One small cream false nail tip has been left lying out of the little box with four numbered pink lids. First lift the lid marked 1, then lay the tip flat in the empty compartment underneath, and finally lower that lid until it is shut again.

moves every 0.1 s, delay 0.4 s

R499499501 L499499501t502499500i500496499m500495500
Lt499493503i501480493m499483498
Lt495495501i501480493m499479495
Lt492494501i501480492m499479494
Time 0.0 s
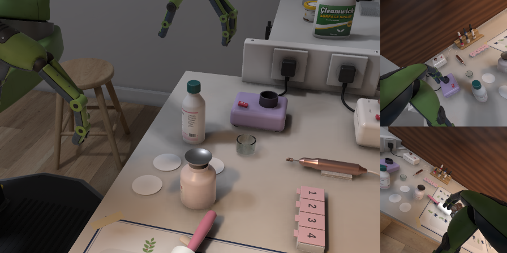C533 R448573366500600500597500474118t515472641i523610644m506610644e352457390 L502577459500600500403500526118t515527641i523390644m506390644e433462528

Lt494490503i501481489m499483494
Lt498480506i502482488m499487496
Lt501480505i502483487m500490497
Lt503477504i502486488m500492497
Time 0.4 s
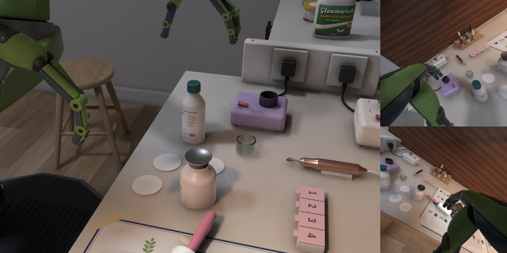C533 R448573366500600500597500474118t515472641i523610644m506610644e352457390 L502577459500600500403500526118t513522643i524371638m505371641e433462528

Lt503478503i501491492m500492498
Lt503480502m500493498
Lt503480501m500494498
Lt504475499m500493497
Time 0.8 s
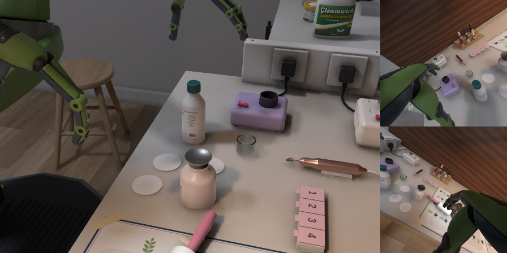C533 R448573366500600500597500474118t515472641i523610644m506610644e352457390 L502577460500600500403500526118t509502648i526348623m505354635e433462528

Lt504473497m500493496
Lt504473496m500493496
Lt504476494m500493495
Lt504481495m500494496
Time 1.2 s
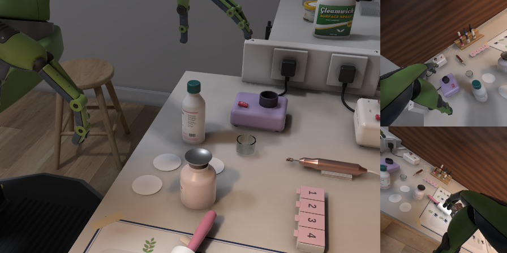C533 R448573366500600500597500474118t515472641i523610644m506610644e352457390 L502577459500600500403500526118t513476650i527342617m505345632e433462528

Lt503482494m500495497
Lt503482493m500497498
L499499501t504480490
Lt504482491
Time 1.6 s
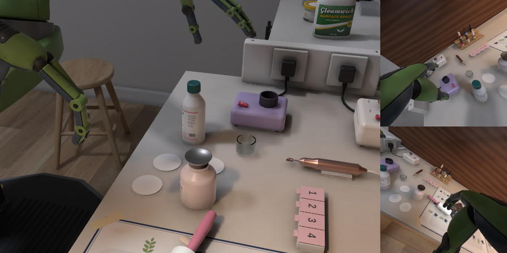C533 R448573366500600500597500474118t515472641i523610644m506610644e352457390 L502577459500600500403500526090t518444645i527342617m505335627e433462528

hold
hold
Rt499505502i501516495m500497500 L499499501
Rt497505500i501520493
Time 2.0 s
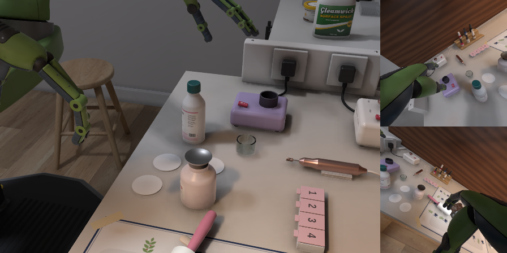C533 R448573366500600500597500474118t515472641i523610644m506610644e352457390 L502577459500600500403500526069t523421636i527342617m505331624e433462528

Rt494506500i501520492
Rt493508501i501519490
Rt497519506i502519489 L499499501
Rt500518506i501516489
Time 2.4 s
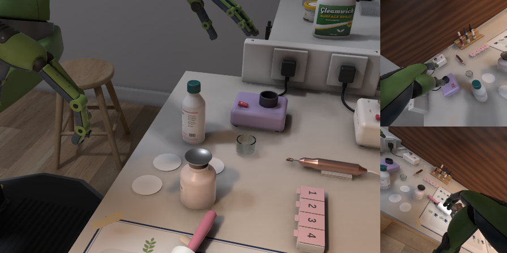C533 R448573366500600500597500474118t515474642i524619642m506609644e352457390 L502577460500600500403500526061t525412631i527342617m505331624e433462528

Rt502516505
Rt502517503i500503497
Rt502517502
Rt502516502
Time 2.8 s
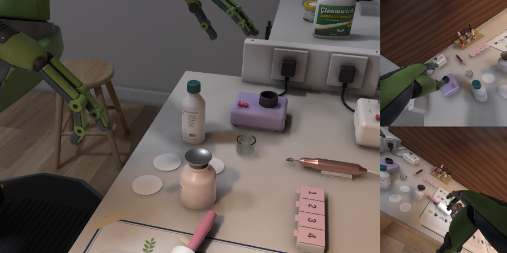C533 R448573366500600500597500474118t508489645i526645629m506608644e352457390 L502577460500600500403500526061t525413631i527342617m505331624e433462528

Rt503517501
Rt503518500
Rt503518499
Rt502515499
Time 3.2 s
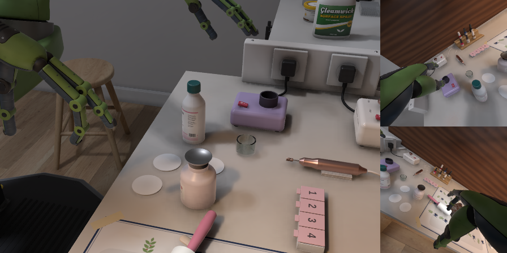C533 R448573366500600500597500474104t511510650i526650624m506608644e352457390 L502577460500600500403500526061t525413631i527342617m505331624e433462528

Rt502511499
Rt501510499
Rt502514497
R499498501t503515497
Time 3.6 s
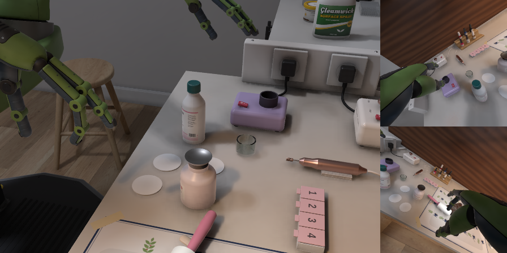C533 R448573366500600500597500474083t514531650i526650624m506608644e352457390 L502577460500600500403500526061t525413631i527342617m505331624e433462528

Rt503515496
Rt503514496
Rt502514495
Rt502513495
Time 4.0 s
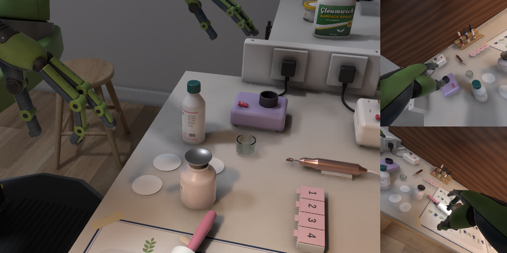C533 R448573366500600500597500474068t516546648i526650624m506608644e352457390 L502577460500600500403500526061t525413631i527342617m505331624e433462528

R499499501t502510496
hold
R506500501500499500500 L502501495
R518503500500497500500 L506504485500500499500
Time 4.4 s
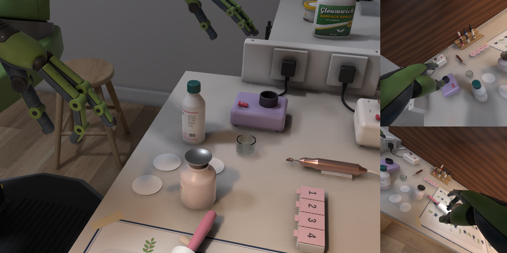C533 R448573366500600500597500474050t520564642i526650624m506608644e352457390 L502577460500600500403500526061t525413631i527342617m505331624e433462528

R535507498500495500500 L512509472499500498500
R551511497500493500500 L518514459
R561513497500491500500 L522517451499500497500
R567515497500490500500 L524519447499500497500
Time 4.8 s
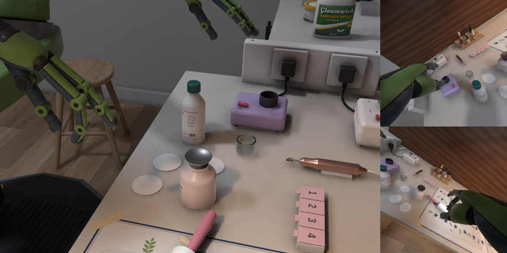C533 R449573366500600500597500475043t521571639i526650624m506608644e352457390 L503577459500600500403500526061t525413631i527342617m505331624e433462528

R569515497500489499500 L524520446499500496500
R569517496500489499500 L524521446499500496500
R569518496499488499500 L524522446499500496500
R568519496499487500500e554545458 L524524447498500495500
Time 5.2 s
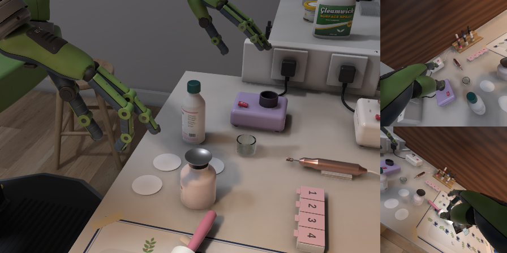C533 R465577365499600500598501482043t521572639i526650624m506608644e363461379 L508582446502600500403502526061t525413631i527342617m505331624e438466518

R568521496499486500500 L523526448498500495500
R567522495500486499500 L523527448498500495500
R566525495500485499500 L522530449498500495500
R565528494500484499500 L522532451498500495500
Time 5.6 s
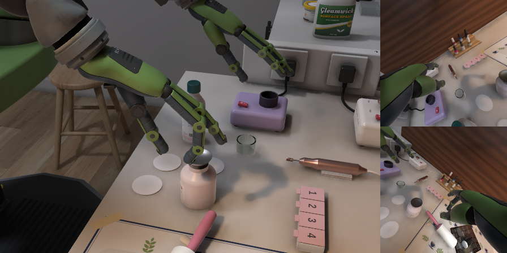C533 R487582363499600500600501495043t521572639i526650624m506608644e381471366 L516589429505600499403505526061t525413631i527342617m505331624e445475502

R563532494500481499500 L521536454498500494500
R561536494500479500500 L520540457498500493500
R552538494500479500500 L516543463498500493500
R541539494500480500500 L512543471498500493500
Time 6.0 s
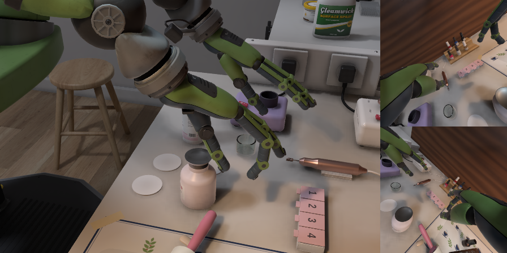C533 R508590361498600500599502511043t521572639i526650624m506608644e397488353 L524598412510599498404510525061t525413631i527342617m505331624e450486488

R528536496500484499500 L508538480498500495500
R517531498 L505531489
R508523499 L502522495
hold
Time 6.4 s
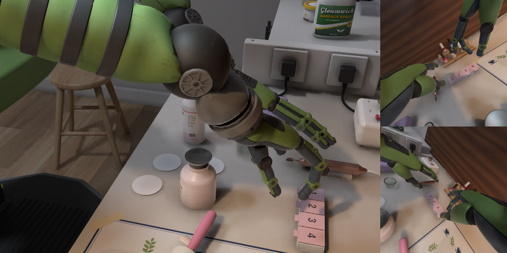C533 R527601359498600500595502532043t521572639i526650624m506608644e413512345 L531611399516599496405517525061t525413631i527342617m505331624e452501474

L500505500499500499500
hold
hold
L499500501
